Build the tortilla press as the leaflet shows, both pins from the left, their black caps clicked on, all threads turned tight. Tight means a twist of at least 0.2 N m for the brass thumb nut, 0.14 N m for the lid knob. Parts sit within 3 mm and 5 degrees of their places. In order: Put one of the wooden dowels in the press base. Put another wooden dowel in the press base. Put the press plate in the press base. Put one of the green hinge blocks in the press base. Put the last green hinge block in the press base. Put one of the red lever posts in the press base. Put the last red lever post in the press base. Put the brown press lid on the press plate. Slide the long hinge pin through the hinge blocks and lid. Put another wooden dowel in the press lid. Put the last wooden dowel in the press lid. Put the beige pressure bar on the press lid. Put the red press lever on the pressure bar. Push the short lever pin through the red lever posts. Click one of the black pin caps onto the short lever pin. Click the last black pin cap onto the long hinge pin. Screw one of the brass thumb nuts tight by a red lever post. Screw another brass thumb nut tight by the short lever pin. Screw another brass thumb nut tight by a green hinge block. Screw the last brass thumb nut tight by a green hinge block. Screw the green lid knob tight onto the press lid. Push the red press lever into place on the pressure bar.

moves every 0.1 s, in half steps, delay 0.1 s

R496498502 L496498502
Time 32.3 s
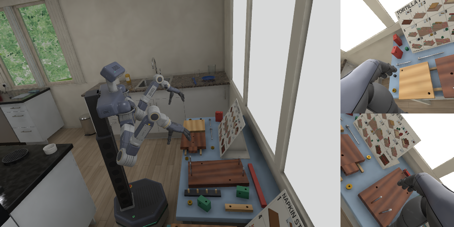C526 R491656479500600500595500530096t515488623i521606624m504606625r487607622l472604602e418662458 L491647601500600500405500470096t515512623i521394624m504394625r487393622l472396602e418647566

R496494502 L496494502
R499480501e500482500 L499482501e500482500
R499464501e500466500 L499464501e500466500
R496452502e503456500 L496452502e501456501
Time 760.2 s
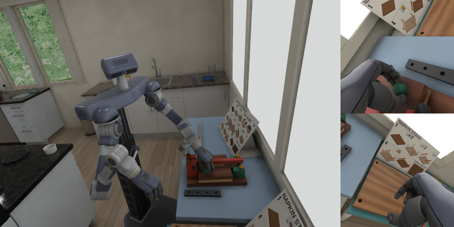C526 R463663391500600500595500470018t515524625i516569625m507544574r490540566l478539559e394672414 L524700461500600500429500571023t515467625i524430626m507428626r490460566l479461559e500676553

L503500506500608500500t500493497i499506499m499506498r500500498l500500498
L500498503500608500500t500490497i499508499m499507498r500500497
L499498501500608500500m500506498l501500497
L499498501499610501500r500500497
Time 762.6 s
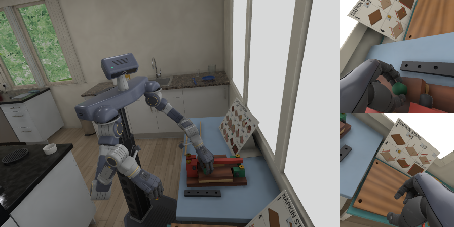C526 R463663391500600500595500470018t515524625i516569625m507544574r490540566l478539559e394672414 L525700462500600501450499587024t515467624i524429625m506429625r490460566l479461560e503674557

L500498503499604501500t501494498i499504500m500505499r500500497l500500498
L499498501500602500500t501491497i499506499m500506498l500500497
L499498501499604501500r500500497
L499498501499608501500t499493498r500500497l501499497
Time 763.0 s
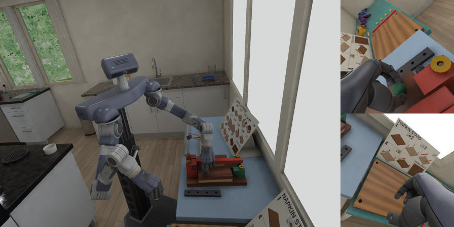C526 R463663391500600500595500470018t515524625i516569625m507544574r490540566l478539559e393672414 L525701462500600502525498597021t517465624i523430625m506429625r490460564l479461557e512664560

L500498500497610500500t498496499i500501500m500503500r500500499l501500499
L500498500497612500500t498499500i500499500m500501500r500500501l500500501
L500496497497586500500t498502500i500496501m500499500r500500502
L500498497500502500500t498502500i500498501m500498500e504492496
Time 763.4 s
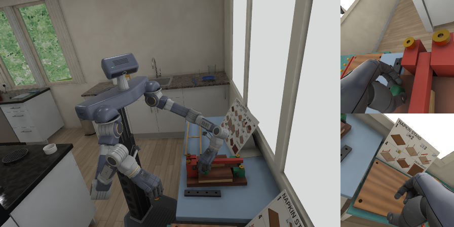C526 R463663391500600500595500470018t515524625i516569625m507544574r490540566l478539559e393672414 L525700462500600500587500550020t519466624i523432625m506429625r491460563l479460557e519653543

L499500501500424500500i500501500m500499500e492536572
L499500507500392500500m500502500
L496498507499390499500m500504500
L496498504500394500500
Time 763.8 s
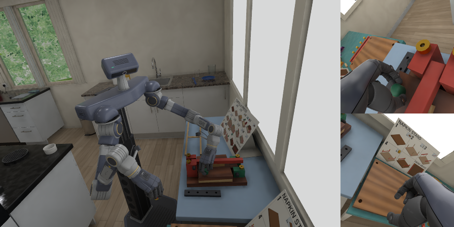C526 R463663391500600500595500470018t515524625i516569625m507544574r490540566l478539559e393672414 L525700462500600501550499586023t517468624i523431625m506428625r491460564l479460557e517658552

L499498501500396500500m500505499
L500500500500398500500m500506499e469534521
L500500503500398500500t498501501i500499501m500503499r500500502l500501502
L499500504500394500500t498499500m500501499
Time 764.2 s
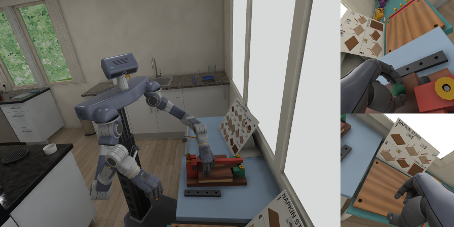C526 R463663391500600500595500470018t515524625i516569625m507544574r490540566l478539559e393672414 L525700461500600500476500597023t517468624i524431625m506429626r491460564l479460557e509667562

L499500504501392499500t499499500i500501500m500503499
L499498504501426499500t500495498i499505498m500506498r499499498l500499499
Lt501492497i499507498m500507498r500500497l501500497
L500502506500530500500t500495498i499504499m500504499l501499497e512490520
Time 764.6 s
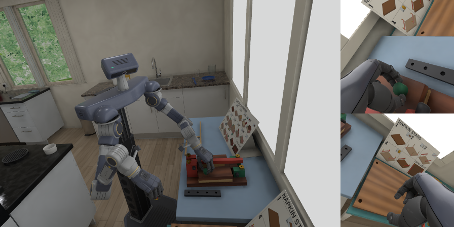C526 R463663391500600500595500470018t515524625i516569625m507544574r490540566l478539559e393672414 L525700461500600500424500565022t515467624i524430625m506430625r490460564l478461559e503674554

L500500506500582500500r500500497
L500500506500604500500t500494498r500500497l501500498
L499500504500604500500i500506499m500503499l500500498
L497500503500604500500t499494499i500507499m501504499r500500497l500500498
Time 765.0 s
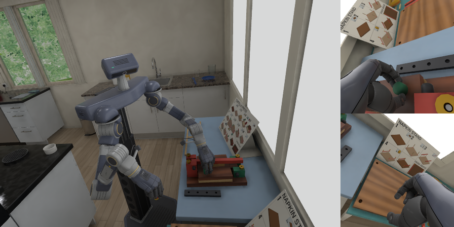C526 R463663391500600500595500470018t515524625i516569625m507544574r490540566l478539559e394672414 L526700462500600501471499596021t516466623i523429626m506431625r490460561l479460555e508670561

L496500502500604500500t499493498l500500498
L497498500499604501500r500499497l500499498
L497498500500608503500l500499498
L500498500499612501500t498496499i500502499m500503499r500500499l500500499
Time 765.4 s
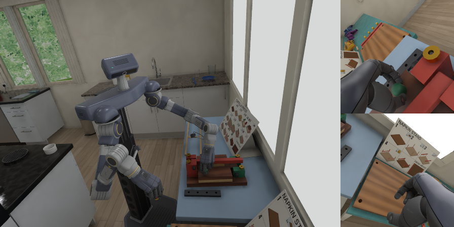C526 R463663391500600500595500470018t515524625i516569625m507544574r490540566l478539559e393672414 L525701462501600501546499589021t518467623i524432625m506431625r491460558l479460553e516660558

L501498499499614501500t499500500i500498500m500501500r500501501l500501501
L500496497499592501500t499502500i500495501m500499500
L497496497499548501500m500499500e503464448
Li500499501
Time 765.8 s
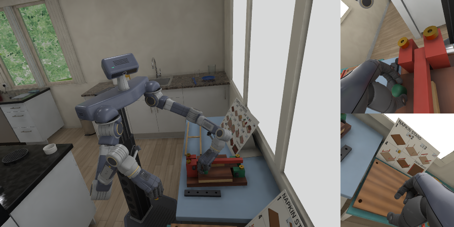C526 R463663391500600500595500470018t515524625i516569625m507544574r490540566l478539559e393672414 L525700461499600500594501535026t519470624i524429626m506430625r491460558l478460553e520648536

Li500501500m500502500
hold
L500500503501478499500t499497500
L500500503501434499500
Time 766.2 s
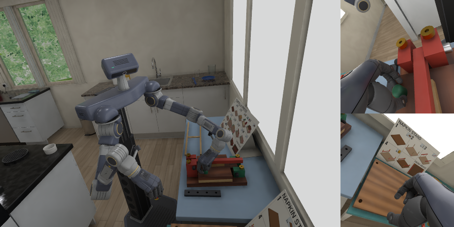C526 R463663391500600500595500470018t515524625i516569625m507544574r490540566l478539559e393672414 L525700462500600500593500536025t518471624i524430626m506431625r491460559l478460553e520647536

L499500504500402500500
L497498506499390499500t499497499
L496498504499390499500t500496499
L496498504500394500500t500497499e457556553
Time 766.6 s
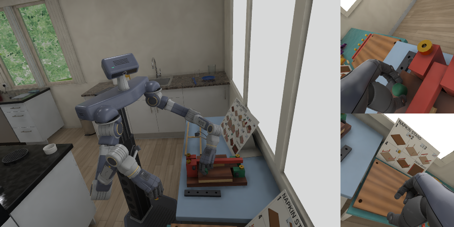C526 R463663391500600500595500470018t515524625i516569625m507544574r490540566l478539559e393672414 L526700462501600501547499588024t516469624i524430626m506431626r491460559l478460553e517658553

L496500502499398501500m499502499
L497498500500398500500t501498499i500501500
L497498500500398500500
L497500500500394500500m500502499
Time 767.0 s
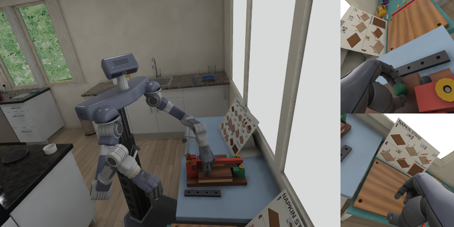C526 R463663391500600500595500470018t515524625i516569625m507544574r490540566l478539559e393672414 L525700462500600501472499596023t516469624i524430626m505431625r491460559l478460553e508669562

L497500500500398500500t499502501i500506500m501500500r499499508l501501506
L499498501501434499500i500502499
L499500501501476499500t501491498i499507498m500504499r500499504l500500504
L500502503501496499500t502479493i498511497m500510497r500499498l500499499
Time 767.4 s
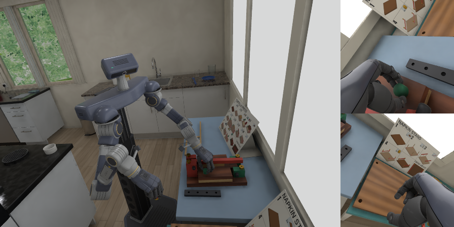C526 R463663391500600500595500470018t515524625i516569625m507544574r490540566l478539559e394672414 L525700461500600499424500564024t515471624i524432626m506431625r490460565l479461559e502675554

Li498510497r500500497l501500497
Li498510497r500500497l501499497
Li498511497m500509497r500500497
Lt501480493l500500498
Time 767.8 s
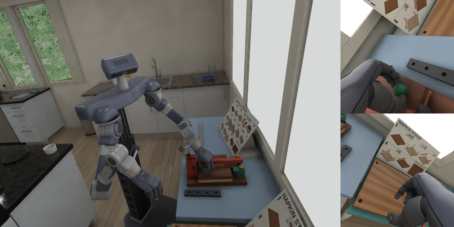C526 R463663391500600500595500470018t515524625i516569625m507544574r490540566l478539559e393672414 L525700461500600500423500564020t515469624i524434625m506434624r490459561l479460555e502675554

Lr500500497l500500498
L502500504500506500500t502479493i499512497m500509497l500500498
L502500504500534500500t502476491i498513496m499511496r500499497l500499498
L502500504501566501500t502473489i498515495m499512495l500499498e519482538
L499500504500582500500
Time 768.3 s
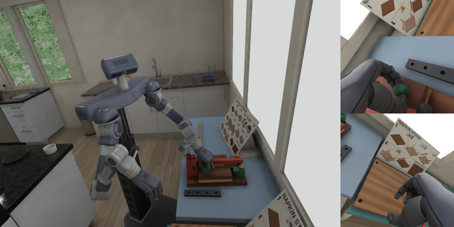C526 R463663391500600500595500470018t515524625i516569625m507544574r490540566l478539559e394672414 L525700462500600500430500572020t517469624i524433625m506434624r490459559l479460553e503674555

L499500504500578500500t499473489r500499498l500499499
L499498501499550501500t495475490i498516495m501509497l500499499
hold
Lt491476490i498517495r499499499
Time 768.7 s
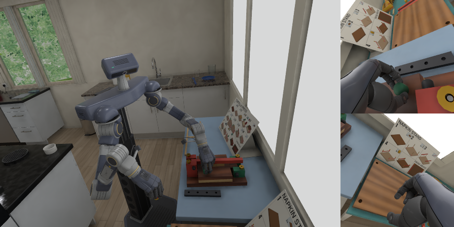C526 R463663391500600500595500470018t515524625i516569625m507544574r490540566l478539559e394672414 L526700462500600501474499596017t523467623i524432625m505437624r490458556l478459551e508669561

L496498502499502499500
Lt490476490
hold
L496498502500506500500t489476490m501509496
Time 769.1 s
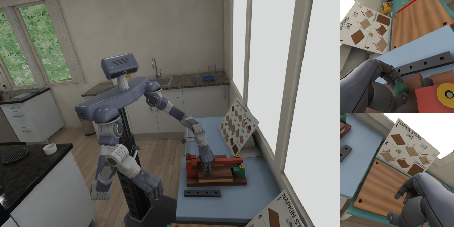C526 R463663391500600500595500470018t515524625i516569625m507544574r490540566l478539559e393672414 L525700462500600500475500597017t522467623i525433625m505436624r490457556l478458551e507670562

L496500502500528500500
L499500501500548500500
L499498501500538500500t489476489i497516495e521478498
hold
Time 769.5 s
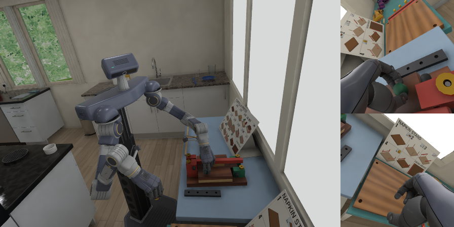C526 R463663391500600500595500470018t515524625i516569625m507544574r490540566l478539559e393672414 L526700462501600500496500600017t521467624i525433625m505436624r490457556l478458551e510666562

hold
Lt487476489
L496498502499508501500
L496500502501530501500
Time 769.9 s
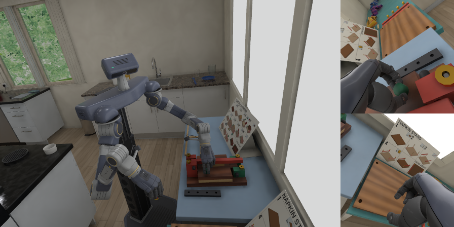C526 R463663391500600500595500470018t515524625i516569625m507544574r490540566l478539559e393672414 L526700462501600500499500600018t520467623i524433625m505436624r490457556l478458551e511666562

L496500502500550500500
L496498502500540500500
L494498500t491476489m502507497
Lt504480493i498518494m501505498
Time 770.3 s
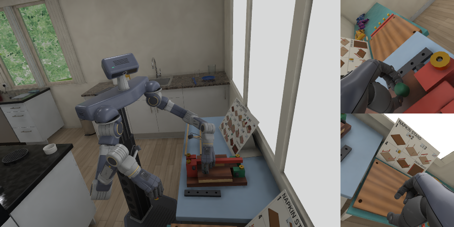C526 R463663391500600500595500470018t515524625i516569625m507544574r490540566l478539559e393672414 L526700462500600500523500597005t502459619i524436625m506442622r490457556l478458551e513663559

Lt515487497i498511497m500505499
L497496506m499507498
L499488507t513490497i498507498m499509497
L499480507t511490496i499509497m499511496
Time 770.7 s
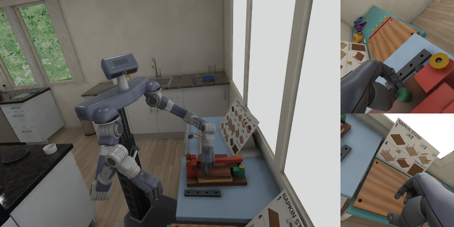C526 R463663391500600500595500470018t515524625i516569625m507544574r490540566l478539559e393672414 L525700461500600500524500597000t506449617i522444623m507440623r490457556l478458551e514663559

L499472507t510490496m499512495
L499472507t507491496
L502480504t505500500i500499500m499506497r500501502l500501501
L501488501t504517505i501487503m499495500r500501504l501501503
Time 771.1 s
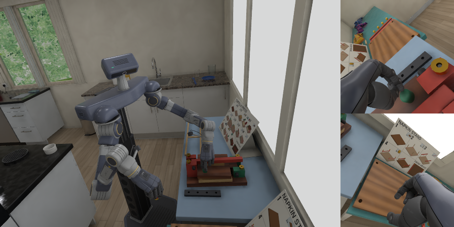C526 R463663391500600500595500470018t515524625i516569625m507544574r490540566l478539559e393672414 L525695462500600500524500597000t511447617i522450622m507440624r490457556l478458551e515661559

L501492501t503529507i502480504m499488501r500502508l501503506
L500492503t503528506i502482503m500488501r500501505l501502507
Li500490501m500492501
Lr500500502
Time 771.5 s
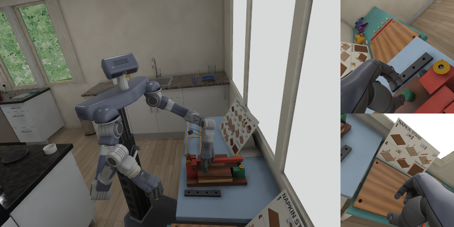C526 R463663391500600500595500470018t515524625i516569625m507544574r490540566l478539559e394672414 L525693462500600500524500597025t515472624i524432626m507431625r490460562l479461557e515660559

L499498501r500500502l500500501
Lt500501500i500499500r500500502
L499498501r500500502
L499488504500498500500e506492503
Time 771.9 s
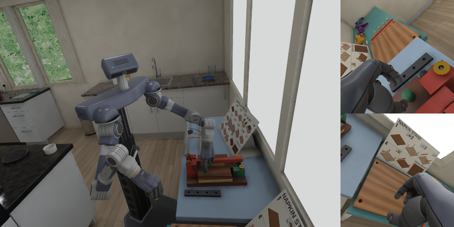C526 R463663391500600500595500470018t515524625i516569625m507544574r490540566l478539559e393672414 L525693462500600500524500597035t515478624i523428626m507428625r490460564l478461559e515660559

L499482507500494500500e507490507
L497500509500490500500
L496522510500490500500
L497520509
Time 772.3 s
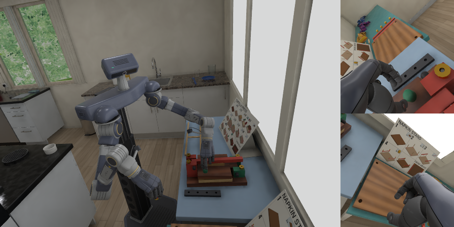C526 R463663391500600500595500470018t515524625i516569625m507544574r490540566l478539559e393672414 L525691462500600500520500598035t515478624i524428626m507428625r490460566l478461559e516660560

hold
hold
hold
L500512503
L500526503499498499500
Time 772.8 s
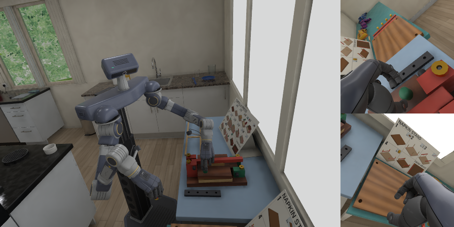C526 R463663391500600500595500470018t515524625i516569625m507544574r490540566l478539559e393672414 L525694463500600500518500598035t515478624i524428626m507428625r490460566l478461559e515661561

L499530504
L499526504
L500518503
Lt500501500
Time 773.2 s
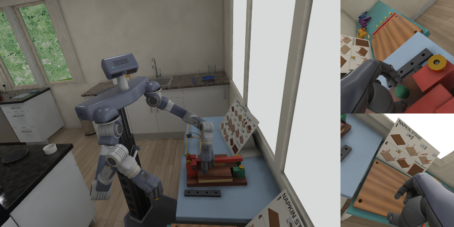C526 R463663391500600500595500470018t515524625i516569625m507544574r490540566l478539559e393672414 L525700463500600500517500599035t515478624i524428626m507428625r490460566l478461559e512665562

Lt500502500
L497498503499500501500
hold
hold
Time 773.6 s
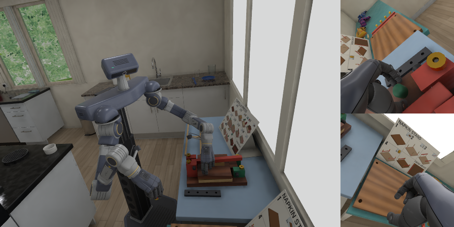C526 R463663391500600500595500470018t515524625i516569625m507544574r490540566l478539559e393672414 L525701463500600500517500599036t515478624i524428626m507428625r490460566l478461559e512665562

Lt500501501
hold
L500498503
hold
L500500503t500499499
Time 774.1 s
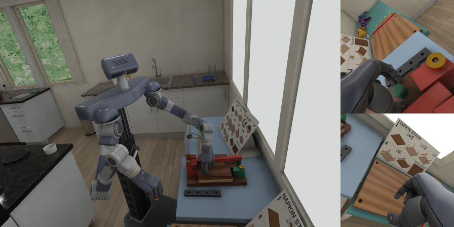C526 R463663391500600500595500470018t515524625i516569625m507544574r490540566l478539559e393672414 L525701463500600500517500599037t515480625i524428626m507428625r490460566l478461559e512665562

hold
hold
hold
Lt500499500i500502500m500501500
Lt501490499i500506499m500505499r500500499l501500499
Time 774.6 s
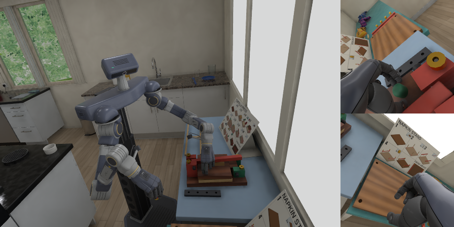C526 R463663391500600500595500470018t515524625i516569625m507544574r490540566l478539559e393672414 L525701463500600500517500599036t515478624i524428626m507428625r490460566l478461559e512665562

Lt502479495i499511497m499510497r500500497l501499497
Lt503472491i499514496m499513495
L499498499500482500500t499505501i500498501m500498501r500500501l500500501
L497496492500446500500t499507502l500500502
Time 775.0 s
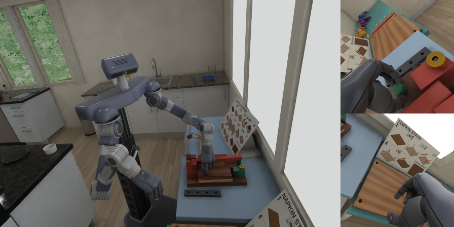C526 R463663391500600500595500470018t515524625i516569625m507544574r490540566l478539559e393672414 L525701464500600500515500599020t516469623i524434624m506435623r490460563l479460557e512665562

L497496489501420499500t500508502i500497501m501495502
L496498493500410500500t500505501m500498501r500500501l500500501
L497498497500406500500e474528475
L499498499500406500500t501499500i500501500m500501500
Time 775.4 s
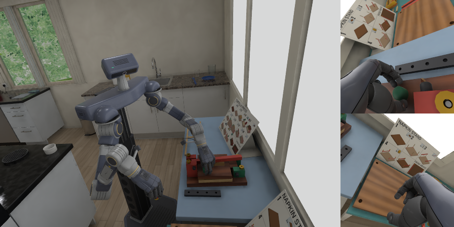C526 R463663391500600500595500470018t515524625i516569625m507544574r490540566l478539559e393672414 L525701462499600500450499587033t514479625i524430626m506430626r490460566l478461559e506671560

L497498500499424499500t501492500i500506500m500505500
L499498501499460499500m500505500
L500498503501488499500t500497500i500506500m500505500
L500500503501498499500t500499499i500506500m500506500
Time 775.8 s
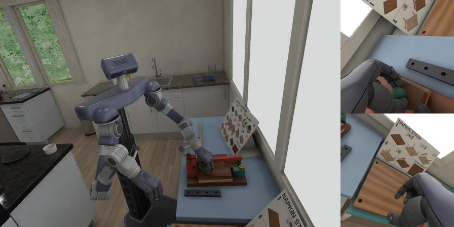C526 R463663391500600500595500470018t515524625i516569625m507544574r490540566l478539559e393672414 L525700461500600500423500564025t515475625i524436626m506435626r490460566l478461559e503674554

Li500506500m500506500
Li500506500m500501500
Li500506499
Li500506500m500499499
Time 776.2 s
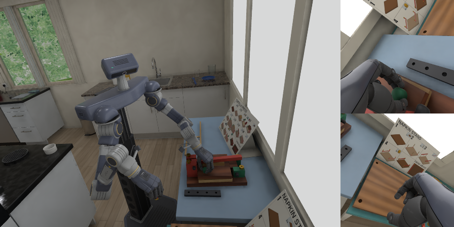C526 R463663391500600500595500470018t515524625i516569625m507544574r490540566l478539559e394672414 L525701461500600500423500564022t515477625i524443626m506437626r490460566l478461559e503674554

Lt500493499i499503499m500504498
Lt501482496i498507497m499510496r500500498l501500498
Lt502476493i497510495m499513495r500500497
Ll501500497
